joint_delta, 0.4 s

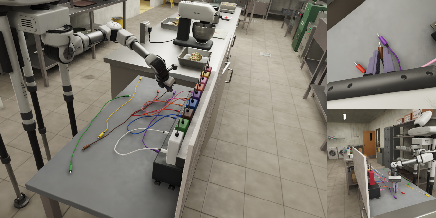R joints -81 95 104 109 125 81 -102, 702 336 44, 21 52 -82, 92 -40 -1, 10. Torso joints 667. Base. Camera 1002 -885 717, -22 81 -55, 95 31 9

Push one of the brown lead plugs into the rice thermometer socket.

R442583407592398552505490 B500500500
